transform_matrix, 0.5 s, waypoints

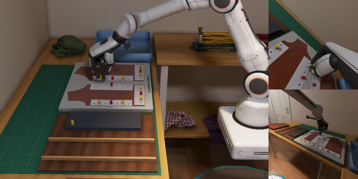R 719 -238 75, 4 -12 -99, 100 1 4, 0, tips 21 52 176, 23 79 178, 9 64 89, -14 61 79, -31 59 72. Base. Camera 563 1293 785, 0 -89 -46, -100 0 1
matrix: -0.001 0.999 0.039 0.719 0.993 0.006 -0.119 -0.238 -0.119 0.038 -0.992 0.075; gripper: 0.000; thumb: 0.021 0.052 0.176; index: 0.023 0.079 0.178; middle: 0.009 0.064 0.089; ring: -0.014 0.061 0.079; little: -0.031 0.059 0.072
base: 0.000 0.000 0.000

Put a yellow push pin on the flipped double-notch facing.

matrix: 0.001 0.999 0.041 0.718 0.992 0.004 -0.126 -0.239 -0.126 0.041 -0.991 0.062; thumb: 0.023 0.069 0.171; index: 0.026 0.062 0.171; middle: 0.009 0.064 0.088; little: -0.031 0.059 0.073
